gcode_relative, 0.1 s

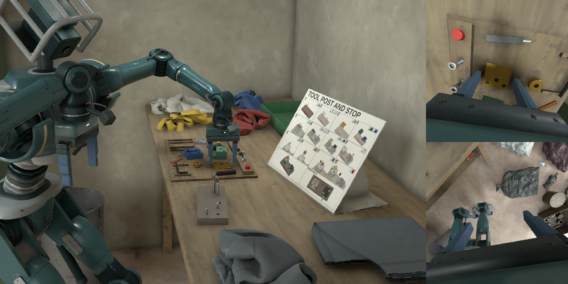R 290 -331 1059, 0 0 -100, 0 -100 0, 110. L 439 394 834, 0 0 -100, -94 -33 0, 69. Base. Camera 857 -1369 1519, -24 92 -32, 97 25 0

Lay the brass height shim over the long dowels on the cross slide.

G4 P0
